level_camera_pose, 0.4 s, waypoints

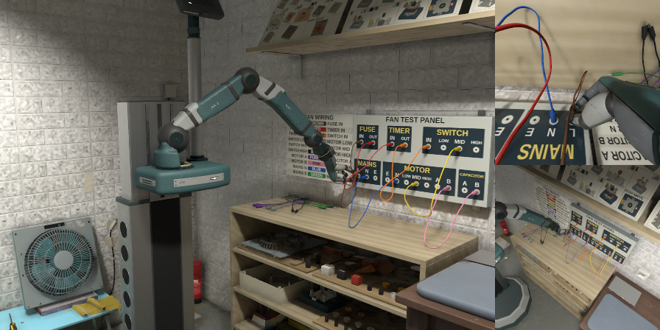R 430 297 1795, 96 24 11, -26 94 23, 1, tips 15 35 125, 16 58 126, 6 44 74. Base. Camera 457, 0 14 99, 100 1 0
R607574699596524511474594523001t500500500i500500500m500500500 B500500500

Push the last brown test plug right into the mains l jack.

R608574699596524511474594523000t504533485i507469484m500500495
